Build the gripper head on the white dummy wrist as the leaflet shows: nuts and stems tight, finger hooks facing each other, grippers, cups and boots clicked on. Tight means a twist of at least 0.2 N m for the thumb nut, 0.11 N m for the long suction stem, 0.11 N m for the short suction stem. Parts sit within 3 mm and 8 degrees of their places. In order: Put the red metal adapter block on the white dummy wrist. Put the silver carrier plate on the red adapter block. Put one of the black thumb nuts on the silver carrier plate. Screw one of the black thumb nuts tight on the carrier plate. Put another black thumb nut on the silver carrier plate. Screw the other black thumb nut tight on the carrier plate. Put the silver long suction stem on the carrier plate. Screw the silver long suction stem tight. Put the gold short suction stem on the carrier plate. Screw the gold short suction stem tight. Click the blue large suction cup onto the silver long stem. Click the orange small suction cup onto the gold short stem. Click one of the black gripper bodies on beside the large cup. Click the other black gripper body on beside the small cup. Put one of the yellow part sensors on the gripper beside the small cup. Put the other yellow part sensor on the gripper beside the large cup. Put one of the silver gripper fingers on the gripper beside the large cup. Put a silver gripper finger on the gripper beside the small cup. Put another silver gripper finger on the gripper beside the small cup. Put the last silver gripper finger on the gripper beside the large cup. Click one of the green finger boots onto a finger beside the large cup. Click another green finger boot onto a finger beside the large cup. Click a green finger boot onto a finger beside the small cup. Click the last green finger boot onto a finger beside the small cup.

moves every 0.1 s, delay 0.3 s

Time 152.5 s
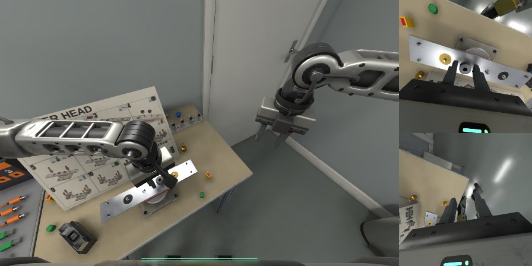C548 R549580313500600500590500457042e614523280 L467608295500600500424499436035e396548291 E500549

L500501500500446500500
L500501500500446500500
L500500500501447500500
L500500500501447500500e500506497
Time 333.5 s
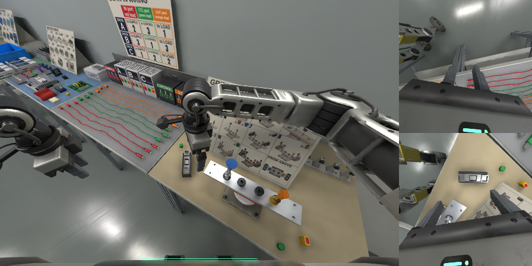C548 R494598314496600498476501597110e569547306 L412595299500600500447500585034e369530242 E500549

R494514504500505499500
hold
hold
hold
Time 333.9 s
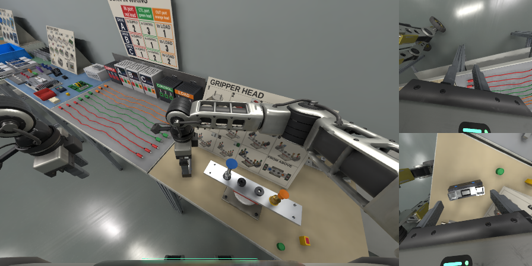C548 R487611318500600500497500600110e558553306 L412595299500600500447500585034e369530242 E500549

hold
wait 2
R500515500
R500529500
R500531500
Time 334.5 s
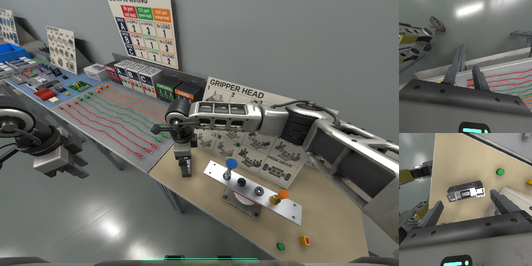C548 R486611318500600500497500600110e557553306 L412595299500600500447500585034e369530242 E500549

R500524501
R500513500
hold
R500500500
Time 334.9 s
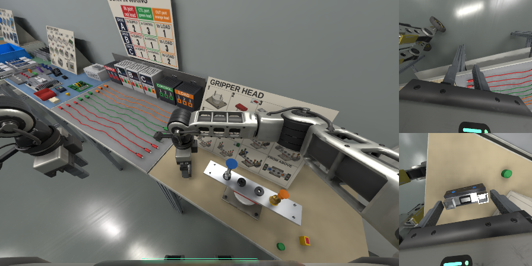C548 R487620318500600500497500600110e557557304 L412595299500600500447500585034e369530242 E500549

R500500500500500500460
R500500500500500500460
R500500500500500500460
R500500500501500500490
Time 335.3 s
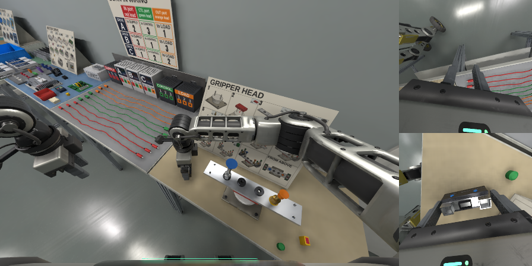C548 R487624318500600500497500600110e556559303 L412595299500600500447500585034e369530242 E500549

R500500500500500500490
R500500500500500500490
hold
hold
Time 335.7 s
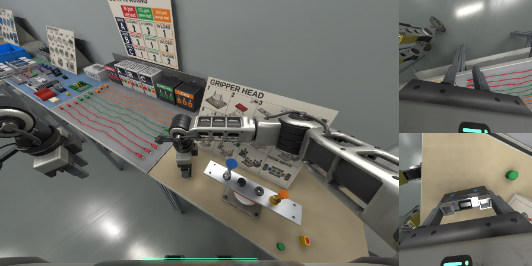C548 R487624318500600500497500600096e556559303 L412595299500600500447500585034e369530242 E500549

hold
hold
R502485500500501500500
R504469499500504500500
R508455496501511500500
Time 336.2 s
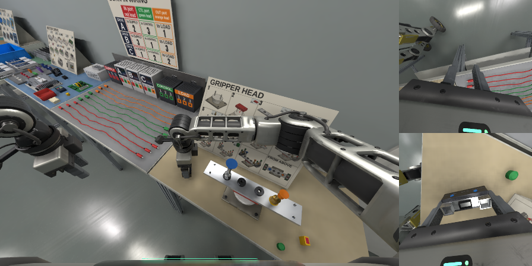C548 R487624318500600500497500600096e556559303 L412595299500600500447500585034e369530242 E500549

R514449492500518500500
R522450489500523500500
R529458487500525500500
R538476482499524499500
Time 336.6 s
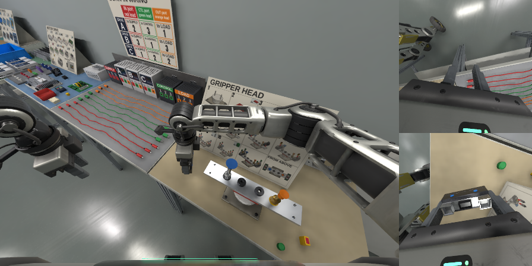C548 R489610317500600501508499600096e560554305 L412595299500600500447500585034e369530242 E500549

R542492480499521499500
R534506483499514500500
R521512489500507500500
R509510495
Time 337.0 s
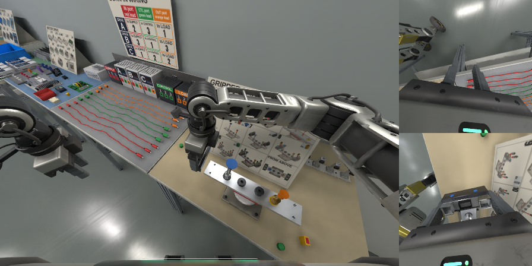C548 R503595310500600500542500591096e572549305 L412595299500600500447500585034e369530242 E500549

R502503499500501500500
hold
hold
hold
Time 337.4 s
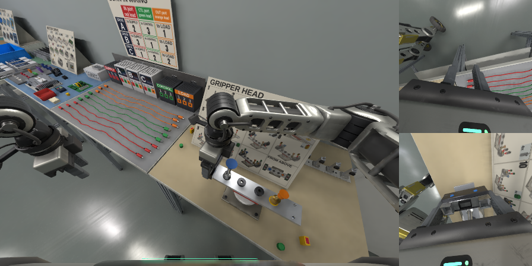C548 R511599306500600500551500586096e582551300 L412595299500600500447500585034e369530242 E500549

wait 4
R500504500
R500508501
R500509501
R500507501
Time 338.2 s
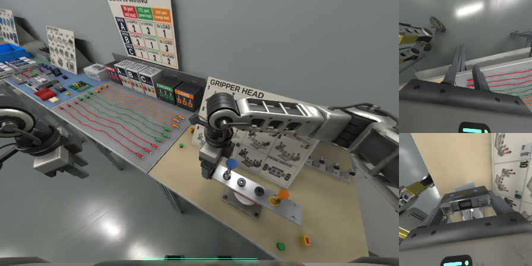C548 R511599306500600500551500586096e582552300 L412595299500600500447500585034e369530242 E500549

R500505500
R500504500
R500503500
R500502500
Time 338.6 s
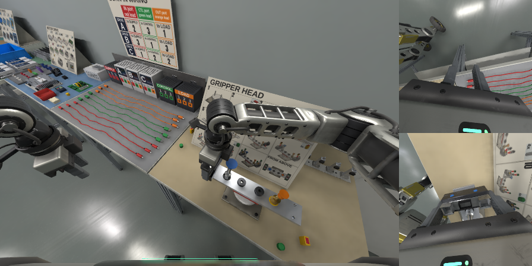C548 R511603307500600500551500586096e582553300 L412595299500600500447500585034e369530242 E500549

hold
hold
hold
R500501500
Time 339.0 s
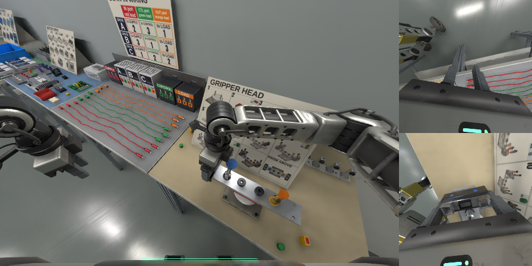C548 R511605306500600500551500586096e582554299 L412595299500600500447500585034e369530242 E500549

R500503500
R500504500
R500504500
R500506500
R500507500
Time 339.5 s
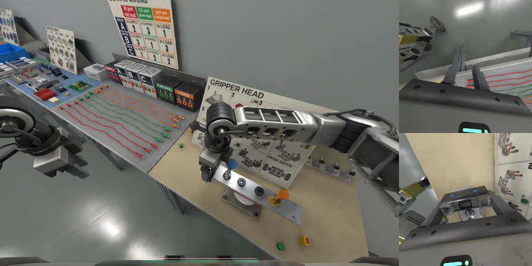C548 R511606307500600500551500586096e582554299 L412595299500600500447500585034e369530242 E500549

hold
R500508500
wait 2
R500505500
R500502500500499499500
R500499500
R500497500
hold
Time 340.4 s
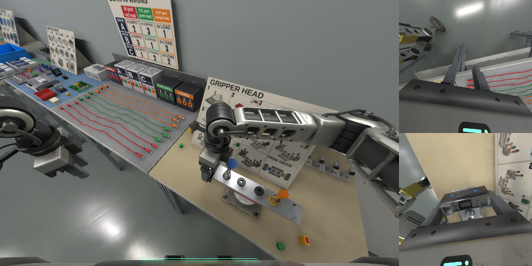C548 R511606307500600500551500586096e582555299 L412595299500600500447500585034e369530242 E500549

hold
R500499500500499500514
R500500500500499500507
hold
R500501500500500499500
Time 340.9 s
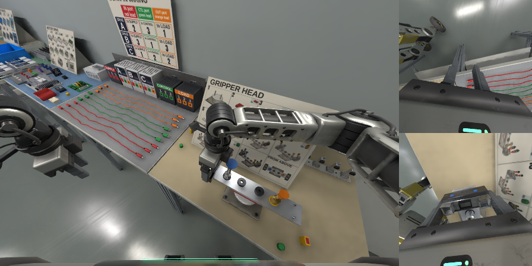C548 R511606306500600500551500586096e582555299 L412595299500600500447500585034e369530242 E500549

hold
hold
hold
hold
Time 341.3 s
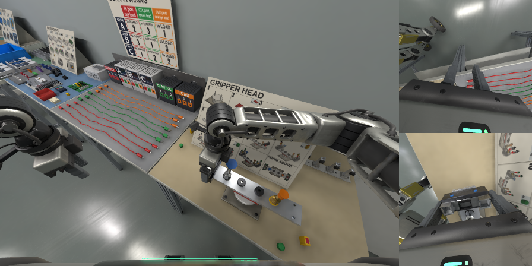C548 R511606306500600500551500586103e582555299 L412595299500600500447500585034e369530242 E500549

R500489500
R501477500
R505469500500503500500
R511466499500507500500
R520462498500516500500e519473499
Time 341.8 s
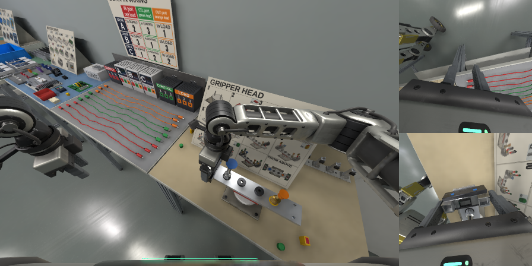C548 R511602306500600500551500586103e582554300 L412595299500600500447500585034e369530242 E500549

R528460498500525500500e527462495
R531462497499529500500e530462490
R531465497499530500500
R530468497499531500500
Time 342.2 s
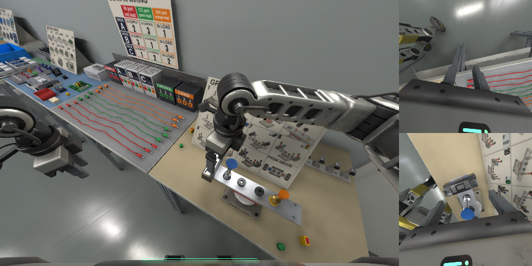C548 R517587306500600500565500576103e587545300 L412595299500600500447500585034e369530242 E500549

R528470497500531499500e524478484
R527471497500530499500e523472482
R526472498499530500500e522478480
R526475497499530500500e520485480
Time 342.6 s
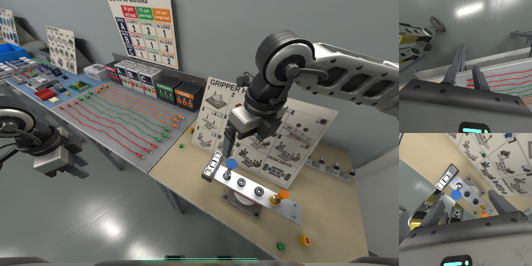C548 R530572304500600500592501539103e599533295 L412595299500600500447500585034e369530242 E500549

R527477496500530499466
R527479493500530499500
R527482490500530500500
R528485488500530500500
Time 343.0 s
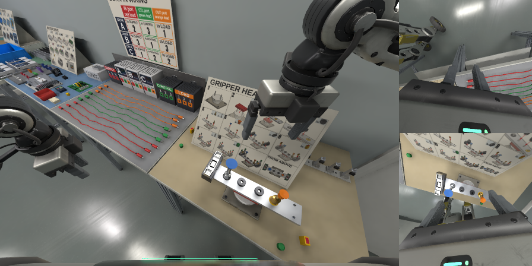C548 R542560303500600500600500495103e609523286 L412595299500600500447500585034e369530242 E500549

R529489487499530500500
R528493485499530500500
R528496484500530500500
R529498483500530499500
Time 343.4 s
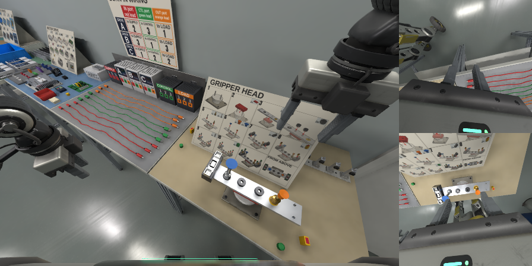C548 R554553298500600500587501451069e617521275 L412595299500600500447500585034e369530242 E500549

R529500485499530499500
R530500489499530500500
R532500493500530500500
R533500498500530500500
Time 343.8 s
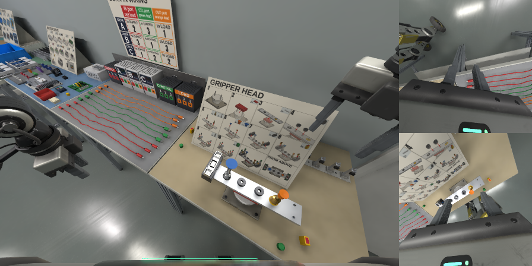C548 R566551291500600500556500417069e624522260 L412595299500600500447500585034e369530242 E500549

R533500503500530500500
R533500508500530499500
R532500511500530499500
R533500511499530500500
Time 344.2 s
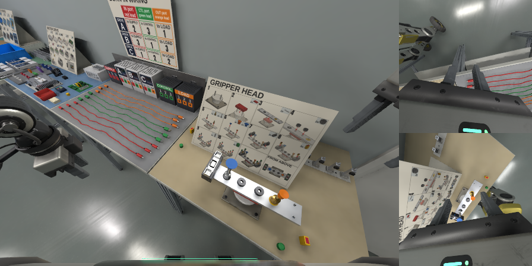C548 R580551289499600500514500401069e628525244 L412595299500600500447500585034e369530242 E500549

R534500510500530500500
R535500508500530499500
R537500506500530499500
R539500504500530500500
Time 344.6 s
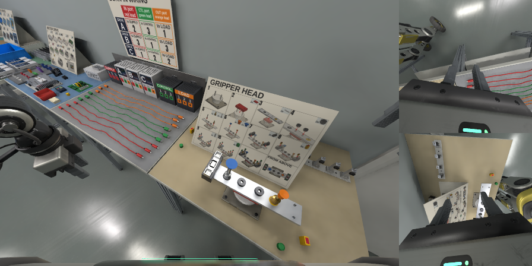C548 R595551293499600500468499405069e629527238 L412595299500600500447500585034e369530242 E500549

R540500502500530500500
R542500500500530499500
R543500498500530499500
R545500497500529499500
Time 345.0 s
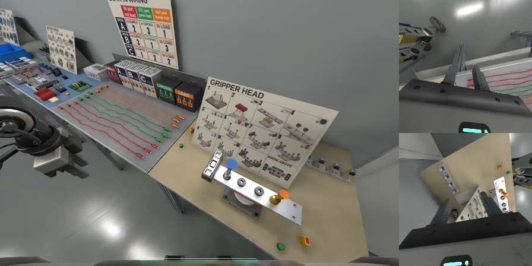C548 R611551295499600500430499429069e629527233 L412595299500600500447500585034e369530242 E500549

R546500496500527499500
R539500497500521499500
R529500498500515500500
R515500499501508500500
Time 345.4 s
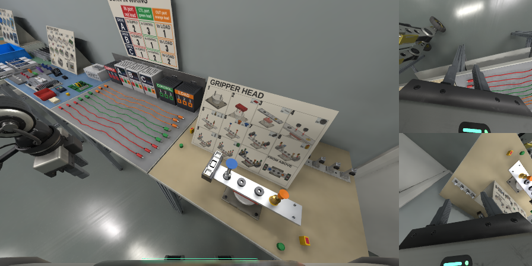C548 R631551294499600500406499467069e629527229 L412595299500600500447500585034e369530242 E500549

hold
R500500500500500499500
hold
hold
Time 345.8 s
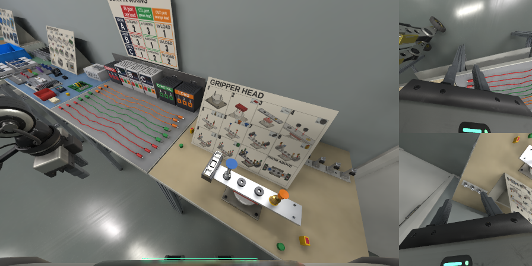C548 R641551293499600501401499486069e628527229 L412595299500600500447500585034e369530242 E500549

B500500507
B500500519
R499497501 L499498500 B500500533
B500500545
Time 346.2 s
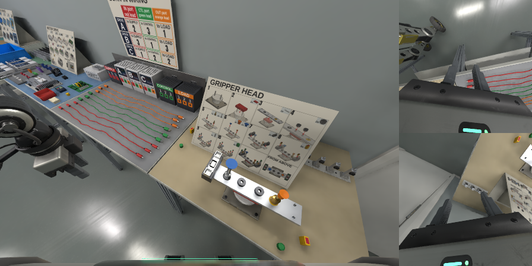C548 R641551293500600500401500486069e628527229 L412595299500600500447500585034e369530242 E500549

R499499501 L499499499 B500500555
B500500564
R500500501500499500500 B500500570
B500500574
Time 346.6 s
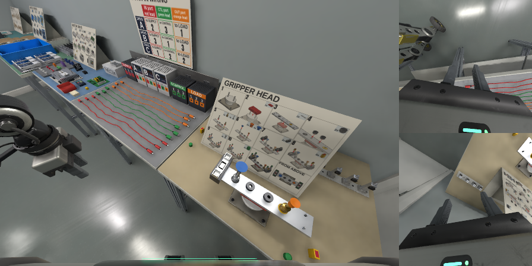C548 R641550293500600500401500485069e629527227 L412595299500600500446500584034e369530244 E500549

B500500575
R499500500 B500500574
B500500569
B500500563
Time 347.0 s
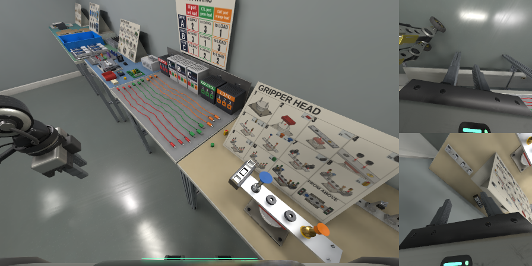C548 R641551294500600500401500485069e629527226 L411595299500600500447500584034e369530245 E500549

B500500554
R501500499 B500500544
B500500531
R501500499 L501500500 B500500518
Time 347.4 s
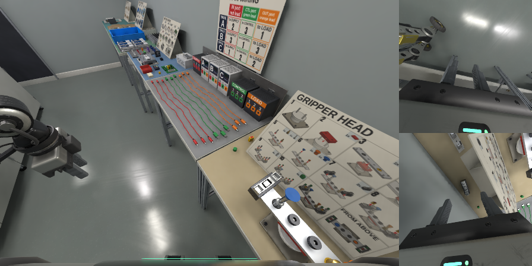C548 R640551294500600500401500485069e629527227 L411595299500600501447500585034e369530244 E500549

R501500499 L501500501
R501503499500501500500 L501502501
hold
hold
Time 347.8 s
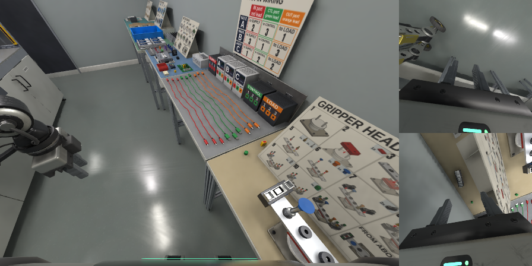C548 R641550293500600500401500485069e629527229 L412595299500600501447500585034e369530242 E500549

hold
R507512502500495500500
R513527505501490500500
R516540505501488500500
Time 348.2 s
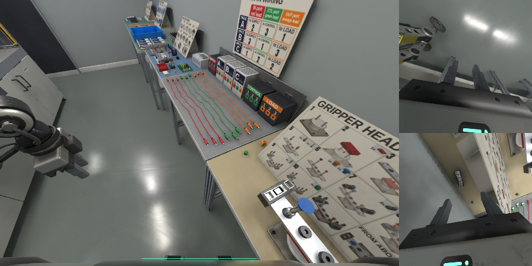C548 R641551293500600500401500485069e629527229 L412595299500600500447500585034e369530242 E500549

R514546503501487500500
R511549501501488500500
R507550499500490500500
R504545498499494499500
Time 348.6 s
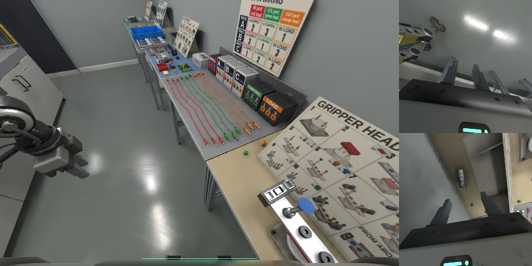C548 R646564295500600501404500471069e628527227 L412595299500600500447500585034e369530242 E500549

R501538498498498498500
R499533499497502498500
R498530500497506499500
R498528501498510499500
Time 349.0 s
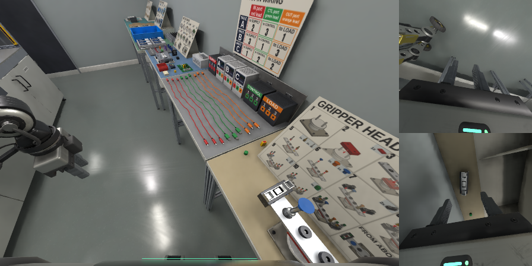C548 R649585294500600500408500460069e628527225 L412595299500600500447500585034e369530242 E500549

R497527502499513500500
R497523503500514500500
R498516503500513500500
R499508501500507500500
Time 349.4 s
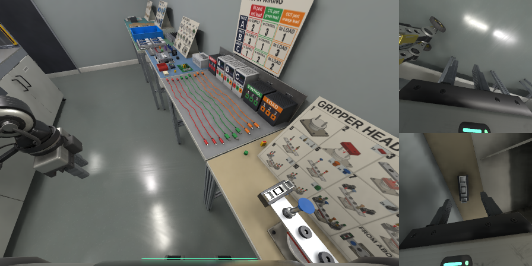C548 R648598295501600496405500470069e628527228 L412595299500600500447500585034e369530242 E500549

hold
R500500500
hold
hold
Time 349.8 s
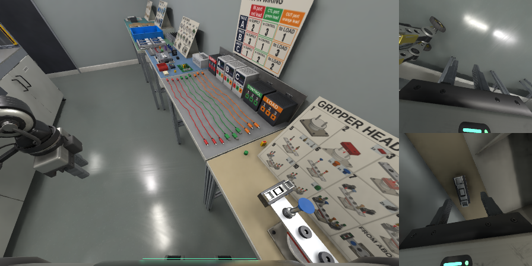C548 R647604295501600495401500484069e629528231 L412595299500600500447500585034e369530242 E500549

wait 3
R500500499500501500500
R500501498
R501501497
R501501497
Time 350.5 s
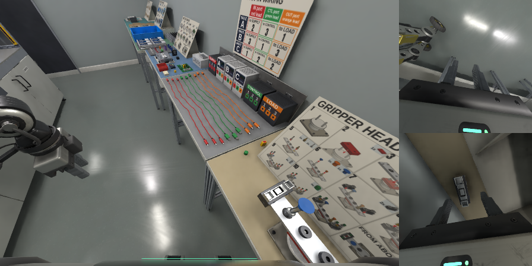C548 R647604296501600496401500484069e629528231 L412595299500600500447500585034e369530242 E500549

R501501496500501501500
R502501495
R503501495500502500500e500494498
R503501495e500491499
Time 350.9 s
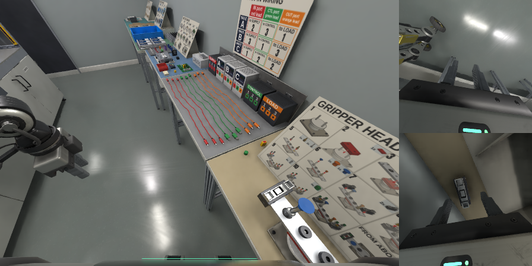C548 R648604294500600496401500485069e629528231 L412595299500600500447500585034e369530242 E500549

R502500495500501501500e500491499
R503499495501501501500e499491498
R503499496500501500500e499491499
R503499497500501499500e500491501
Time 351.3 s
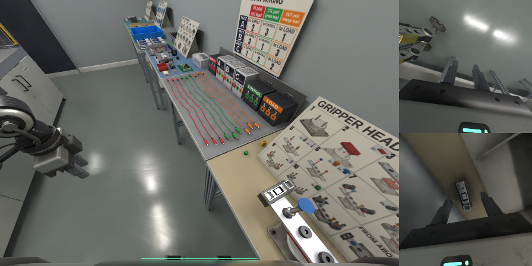C548 R649605292500600495401499487069e629526230 L412595299500600500447500585034e369530242 E500549

R503498498e499489502
R502498499e499490503
Re499490505
R501498502e499490506
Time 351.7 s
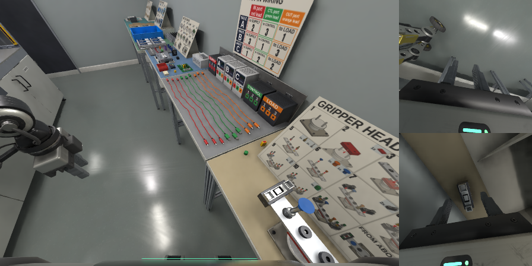C548 R650604290500600496401499489069e628522230 L412595299500600500447500585034e369530242 E500549

R500499503500499499500e499491507
R499499504e499491507
R497500504500499500500e499492508
R497500505500499500500e499493508
